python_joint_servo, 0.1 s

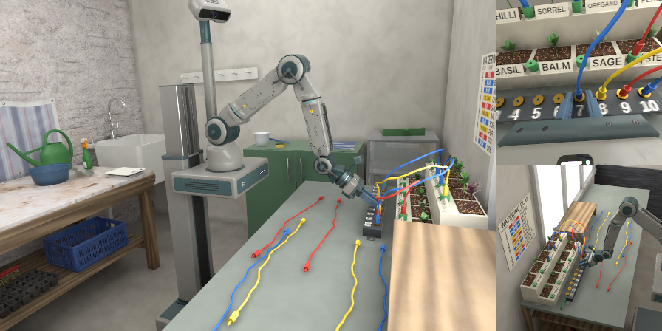R joints 5 50 6 119 1 -42 -5, 655 0 55, 80 1 -60, 1 -100 0, 24. Torso joints 521. Base. Camera 718 -1151 472, -42 88 -23, 91 42 -6
arm.servo_j([0.091, 0.876, 0.099, 2.083, 0.017, -0.735, -0.093])
arm.gripper.move(0.024)
torso.move(0.521)
base.move(0.000, 0.000, 0.000)

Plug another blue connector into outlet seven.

arm.servo_j([0.091, 0.872, 0.099, 2.088, 0.016, -0.735, -0.093])
